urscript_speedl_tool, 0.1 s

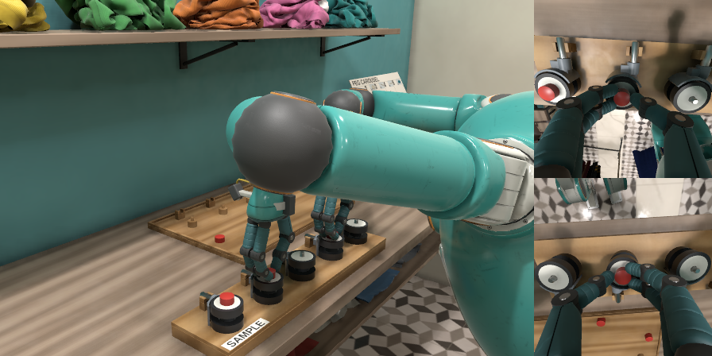R 131 387 898, -3 100 -3, -62 -4 -78, 15, tips 0 -20 146, 12 11 146, -12 13 146. L 6 387 741, -2 100 -3, 62 4 78, 16, tips 0 18 145, 12 -14 146, -12 -16 146. Base. Camera 468, 0 30 95, 100 -1 0

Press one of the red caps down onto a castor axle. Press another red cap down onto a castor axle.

speedl(in_tool([0.000, 0.000, 0.000, 0.00, 0.00, 0.00]), a=5) # right
rq_move(255) # right
set_thumb([0.000, 0.000, 0.000]) # right
set_index([0.000, 0.000, 0.000]) # right
set_middle([0.000, 0.000, 0.000]) # right
speedl(in_tool([0.000, 0.000, 0.000, 0.00, 0.00, 0.00]), a=5) # left
rq_move(255) # left
set_thumb([0.000, 0.000, 0.000]) # left
set_index([0.000, 0.011, -0.002]) # left
set_middle([0.000, 0.015, 0.002]) # left
set_base([0.000, 0.000, 0.00])
